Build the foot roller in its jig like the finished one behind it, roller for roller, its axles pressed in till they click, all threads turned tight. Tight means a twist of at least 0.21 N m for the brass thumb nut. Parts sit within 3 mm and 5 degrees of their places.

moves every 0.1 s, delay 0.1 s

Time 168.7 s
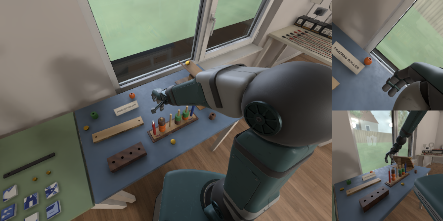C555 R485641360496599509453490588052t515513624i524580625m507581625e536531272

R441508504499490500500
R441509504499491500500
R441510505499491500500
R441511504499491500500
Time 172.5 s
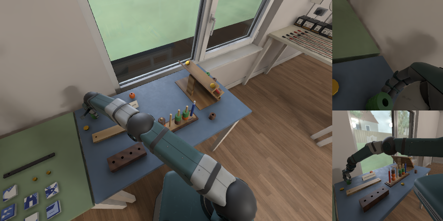C555 R384677368500600500420500560039t515520624i524574625m507574625e478601303

Rt500504500i500496500m500495500
Rt500504500i500496500m500495500
Rt500501500i500501500m500499500
Rt501508499i500498500m500497499
Rt501515496i499494498m499494497
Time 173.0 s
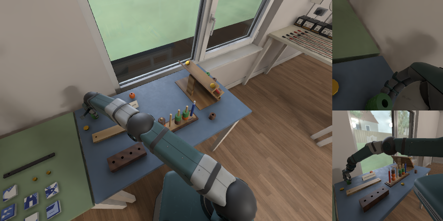C555 R384677368500600500420500560034t515521625i524571625m507569626e478601303

Rt502520495i499491498m499491496
R500496500
R501488500t501519495i499490498m500490497
R506481499
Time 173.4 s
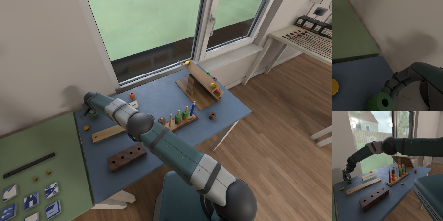C555 R384677368500600500420500560031t516524624i524571625m506569625e478601303

R515479498500501500500
R527478496500502500500
R540477494500503500500
R549476492500504500500
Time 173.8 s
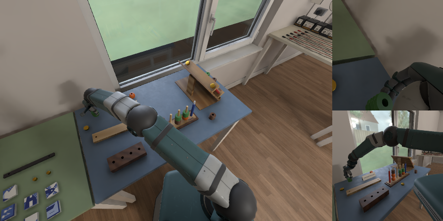C555 R390669367500600500421500561031t515524624i524570625m506569625e482587302

R552477491499504500500
R553479491499504499500
R553480492499505499500
R554480492499505499500
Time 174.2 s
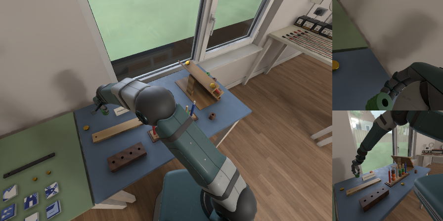C555 R411659364499600501425499566031t515524624i524570625m506569625e494563297

R553481492499505499500
R554482492500505499500
R554482492499506499500
R555482492499507499500
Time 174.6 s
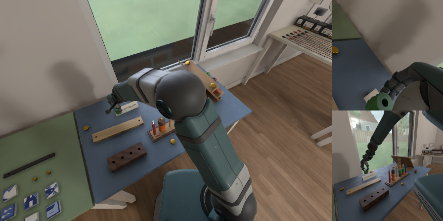C555 R430652361499600500429499571031t515524624i524570625m506569625e507548291

R554482493499507499500
R554482493500507499500
R555482493500507499500
R555483493499508499500
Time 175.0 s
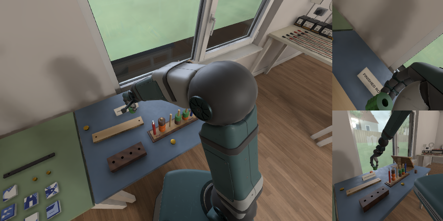C555 R456643356499600500437499578031t515524624i524570625m506569625e521537282

R555483493499509499500
R556483493499510499500
R556483493500510499500
R555484493500510499500
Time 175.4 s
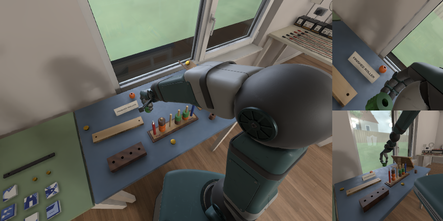C555 R478636353499600500448500585031t515524624i524570625m506569625e534531270

R552485494500510499500
R545487495499509499500
R534490497499507499500
R522494499499505499500
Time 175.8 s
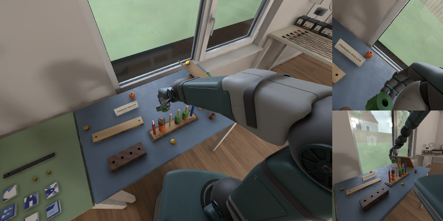C555 R498630349499600500460499592031t515524624i524570625m506569625e543528257

R513496501500503500500
R508498501
hold
hold
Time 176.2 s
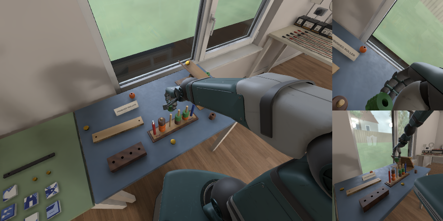C555 R505628349500600500465500594031t515524624i524570625m506569625e545528253

hold
R500511501
R500523501500500500500
R500527501
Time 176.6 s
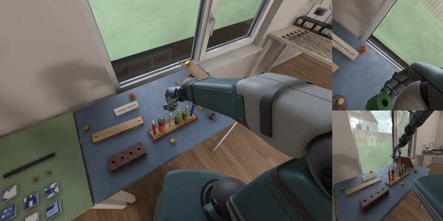C555 R505630349500600500465500594031t515524624i524570625m506569625e545528255

R500524501
R500518500
R500513500
R499512500
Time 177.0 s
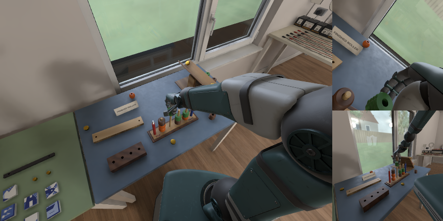C555 R505640349500600500465500594031t515524624i524570625m506569625e542529262

R499514500
R499519500
R499524501
R499532501
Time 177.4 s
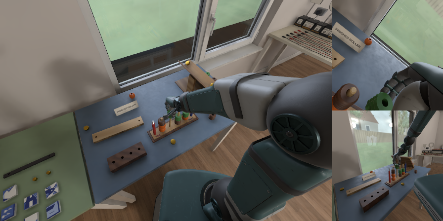C555 R505646349500600500465500594031t515524624i524570625m506569625e540530267

R499538500
R499540500
R500537500
R500528500500500500500
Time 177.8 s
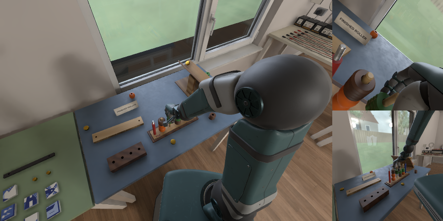C555 R504661350500600500465500594031t515524624i524570625m506569625e535534280

R500519500
R500509500
hold
hold
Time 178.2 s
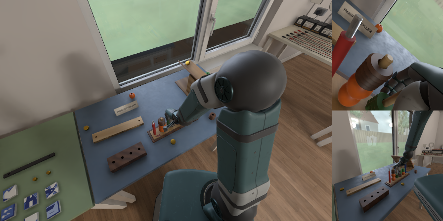C555 R504670350500600500465500594031t515523624i524570625m506569625e532538289

R500499500t501515497i499493499m500493498
R500496500t500505499i500498499m500498499
R500488500t500499500i500501500m500501500
R500477500t500497500i500503500m500503500
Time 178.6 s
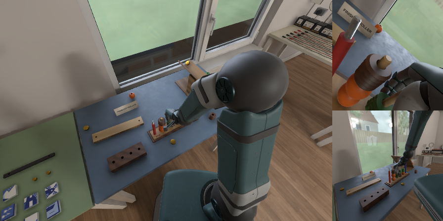C555 R504669350500600500465500594032t515523624i524570625m507569625e532537288

R500463500t500495500i500505500m500505500
R500454500t500491500i500510500m500511500
R500455499i500507500m500509500
R501462500t500495500
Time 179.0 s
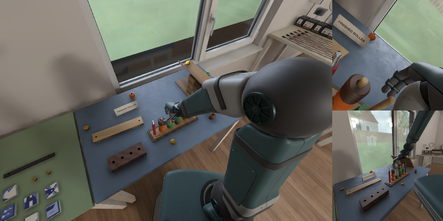C555 R504653350500600500465500594047t515516624i524578625m507577625e537532275

R507471502500502500500m500501500
R517478505500505500500t501500500
R531481508500509500500
R543482512500512500500
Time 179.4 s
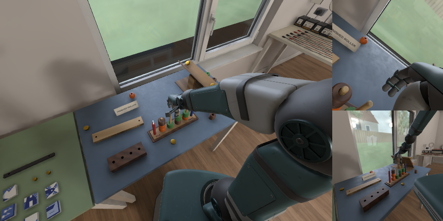C555 R509641351499600500469500595052t515513624i524580625m507580625e542529264

R552485514500514499500
R556489514500515499500
R558493514500515499500
R558496515500515499500
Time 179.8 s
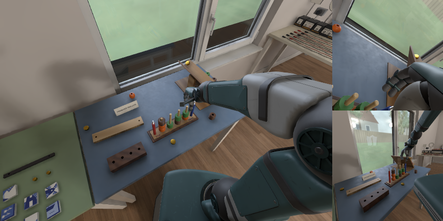C555 R529635356499600500489500599052t515513624i524580625m507580625e545529259

R560500515500515500500
R560504515500515500500
R559509514500514499500
R556514513500513499500
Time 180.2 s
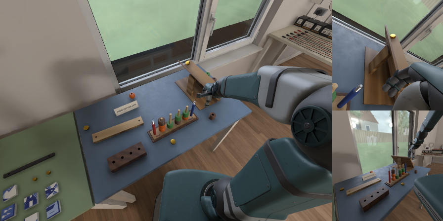C555 R552636363499600500511500599052t515513624i524580625m507580625e546529263

R548521511500511499500
R538527508500508499500
R524535505500505499500
R513542502
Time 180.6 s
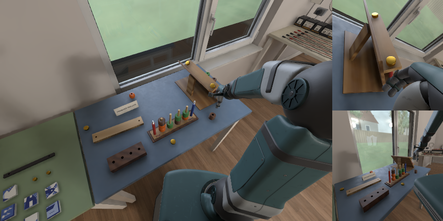C555 R569645367499600500524501597052t515513624i524580625m507580625e551531274

R506547500
R503548499
R501539499
R500528500
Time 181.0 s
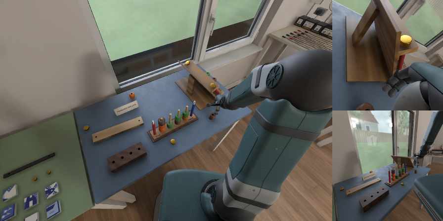C555 R571664367500600499525501597052t515513624i524580625m507580625e555537289

R500516500
R500508500
hold
hold
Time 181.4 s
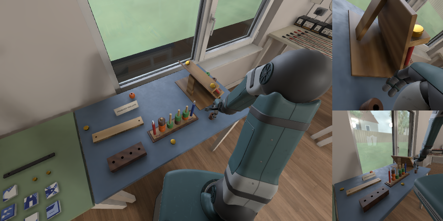C555 R571670367500600500525500597052t515513624i524580625m507580625e557541296

R500500500
hold
R500501500
R500508499
R500515499
R500517500
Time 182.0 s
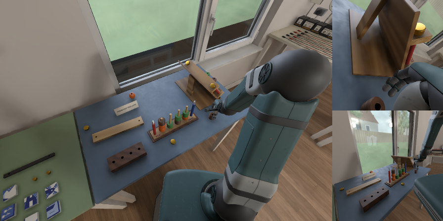C555 R571672367500600500525500597052t515513624i524580625m507580625e557542297

R500514500
R500508500
hold
R500500500
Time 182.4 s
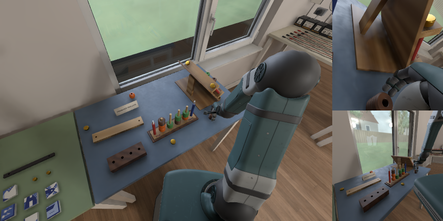C555 R571677367500600500525500597052t515513624i524580625m507580625e558545302

hold
Rt500505500i500495500m500495500
hold
Rt500505500i500495500m500495500
Rt500504500i500496500m500495500
Rt500504500i500496500m500495500
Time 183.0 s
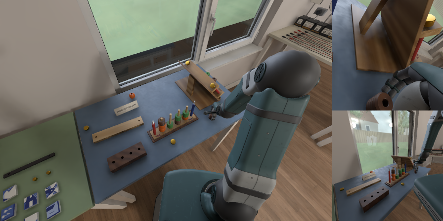C555 R571677367500600500525500597044t515517624i524576625m507576625e558545302

Rt500504500i500496500m500495500
Rt500504500i500496500m500495500
Rt500504500i500496500m500495500
Rt500501500i500501500m500499500
Rt500509498i499498499m500497498
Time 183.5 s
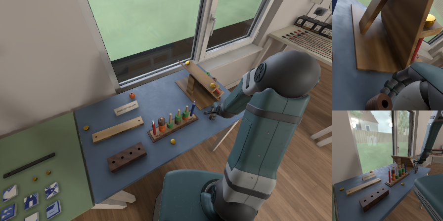C555 R571677367500600500525500597034t516521625i524570625m507569626e558545302

Rt501516496i499494498m500494497
Rt501520495i499491498m499491496
R500499500
R500491500i499490498m499490497
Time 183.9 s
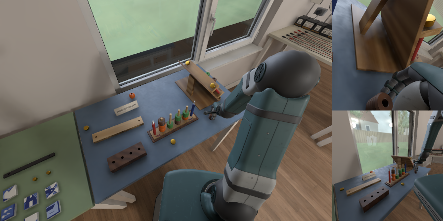C555 R571677367500600500525500597031t516523624i524570625m507569625e558545302

R500481500m500490497
R500469500
R500458500
R499450499
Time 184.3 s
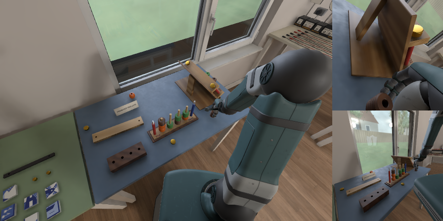C555 R571668367500600500525500597031t516523624i524570625m506569625e557541296

R496447498
R487449497500497500500
R477453495500495500500
R466461491500492500500
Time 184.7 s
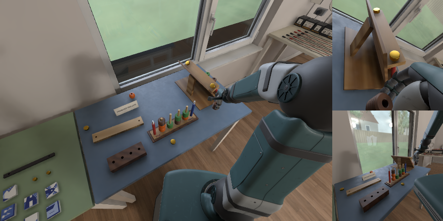C555 R568646366500600500522500597031t515523624i524570625m506569625e552532278

R456467489500490500500
R450475488499488500500
R446481487499487500500
R444486486500486501500
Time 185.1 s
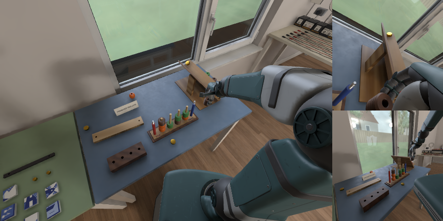C555 R550633361500600500507500600031t515523624i524570625m506569625e547529262

R442489486500485501500
R441493486499484501500
R440495486499484501500
R441498486500485501500
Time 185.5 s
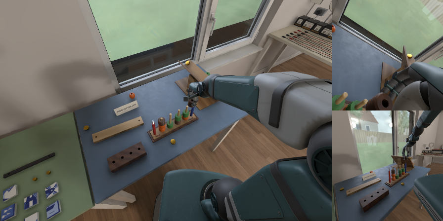C555 R528629355501600500486500599031t516523624i524570625m506569625e545528254

R445499486500486501500
R456501489500489501500
R468501492500492501500
R480501495500495500500
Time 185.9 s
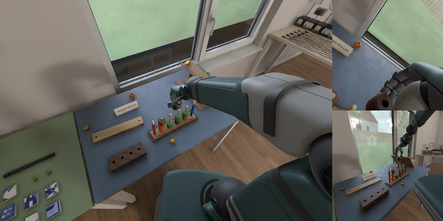C555 R509628350500600500468500595031t516523624i524570625m506569625e545528253

R488501497500497500500
hold
hold
hold
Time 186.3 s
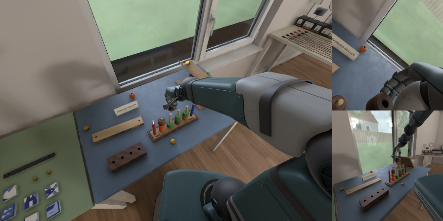C555 R505628349500600500464500593031t515523624i524570625m506569625e545528254

hold
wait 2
R499510500
R499520501
R499524501
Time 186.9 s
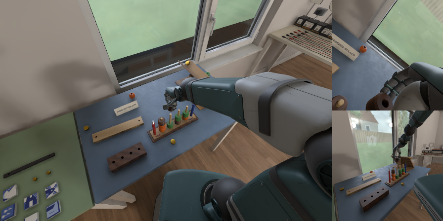C555 R504630349500600500464500593031t515523624i524570625m506569625e544528255

R500523501500500500500
R500518500
R500513500
R500510500
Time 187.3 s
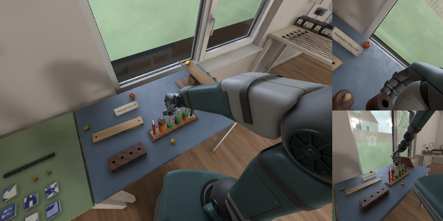C555 R504639350500600500464500593031t515523624i524570625m506569625e542529262

R500510499
R500514500
R499519499
R499524499
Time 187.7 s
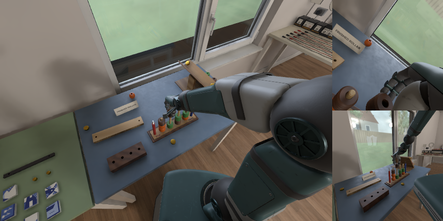C555 R504644349500600500464500593031t515523624i524570625m506569625e540529266

R499528500
R500530500
R500530500
R500524499
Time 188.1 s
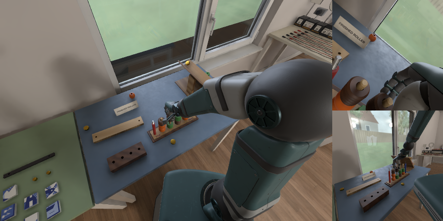C555 R504656349500600500464500593031t515523624i524570625m506569625e537532275

R500516499
R500508500
hold
hold
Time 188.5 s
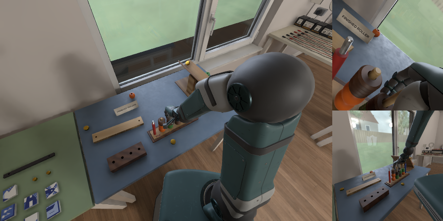C555 R504663349500600500464500593031t515523624i524570625m506569625e534534282

hold
R500498500t500510498i499495499m500496499
R500496500t500501500i500499500m500499500
R500487500t500498500i500502500m500502500
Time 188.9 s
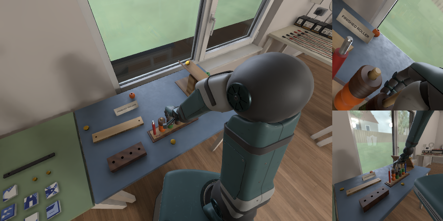C555 R504663349500600500464500593032t515523624i524570625m506569625e534534282

R500476500t500496500i500504500m500504500
R500464500t500491500i500510500m500511500
R501457500i500509500m500510500
R504459503500501500500t500495500i500506500m500507500
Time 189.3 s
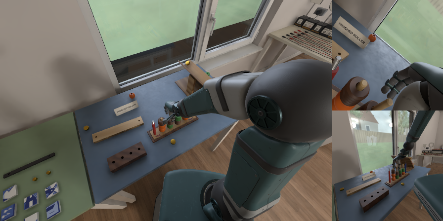C555 R504651349500600500464500593045t515516624i524577625m506576625e537531274

R509466507499503500500m500502500
R518470518499506500500
R528473527498509499500
R536477534498511499500
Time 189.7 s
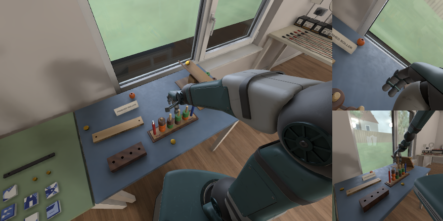C555 R509637354500600499470500595052t515513624i524580625m506580625e542529263

R541483538498512499500
R543487539498512499500
R544490539499511499500
R544493540499511499500
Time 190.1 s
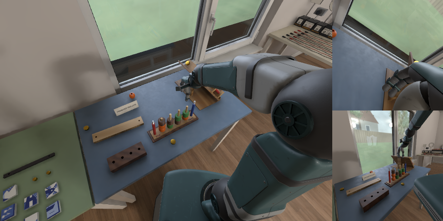C555 R525630370500600496487504599052t515513624i524580625m506580625e543530268

R545495540499510500500
R545497540498510500500
R545498540498509500500
R545500540499508500500
